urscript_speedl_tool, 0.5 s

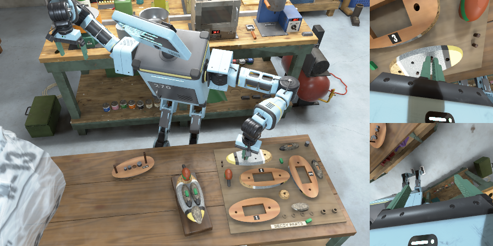R -518 777 1139, 0 100 0, -96 0 27, 110. L 277 1173 846, 0 100 0, -91 0 42, 7. Base. Camera 1221, -1 74 67, 100 1 0

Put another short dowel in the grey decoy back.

speedl(in_tool([0.000, 0.000, 0.000, 0.00, 0.00, 0.00]), a=5) # right
rq_move(0) # right
speedl(in_tool([-0.001, 0.001, 0.025, 0.00, 0.00, 0.00]), a=5) # left
rq_move(255) # left
set_base([0.000, 0.000, 0.000])
